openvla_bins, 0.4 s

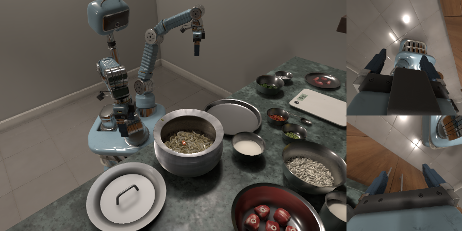R -185 40 919, 5 78 63, 9 -63 77, 94. L 147 -403 1396, 5 78 63, -9 63 -77, 94. Camera 606, -5 -78 -63

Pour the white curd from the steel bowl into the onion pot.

127 119 121 128 128 128 255 127 120 121 128 128 128 255
